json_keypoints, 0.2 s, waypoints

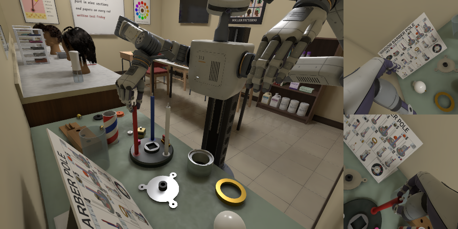R 592 -9 222, 1 2 -100, 98 18 1, 8, tips 16 31 125, 17 63 125, 7 45 69, -10 42 61, -22 41 56. L 520 360 383, 0 0 -100, -98 20 0, 96, tips 15 12 123, 21 -106 124, 4 -106 125, -13 -107 122, -28 -104 102. Base. Camera 932 446 470, -69 -58 -44, -66 75 5
{"right": {"points": [590.7, -12.0, 342.1, 577.6, -11.7, 222.0, 605.4, -6.7, 222.3], "thumb": [16.0, 30.7, 124.5], "index": [16.8, 63.1, 125.1], "middle": [6.8, 44.8, 69.0], "ring": [-10.3, 42.1, 61.4], "little": [-22.1, 41.2, 55.6]}, "left": {"points": [520.1, 360.0, 502.9, 463.6, 371.6, 382.7, 577.2, 348.3, 383.0], "thumb": [15.0, 12.0, 123.1], "index": [21.1, -105.6, 124.2], "middle": [4.0, -106.2, 125.3], "ring": [-12.6, -106.9, 121.5], "little": [-28.2, -104.4, 102.2]}, "base": [0.0, 0.0, 0.000]}

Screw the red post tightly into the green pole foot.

{"right": {"points": [593.1, -12.2, 342.8, 580.9, -11.6, 222.9, 603.2, -7.7, 222.8], "thumb": [4.1, 35.3, 124.5], "index": [27.5, 59.0, 125.1], "middle": [6.8, 44.7, 68.1], "ring": [-10.3, 42.1, 60.8], "little": [-21.4, 41.3, 54.7]}, "left": {"points": [520.4, 361.3, 502.9, 463.6, 371.5, 382.8, 577.2, 348.1, 383.0]}, "base": [0.2, -0.3, 0.000]}
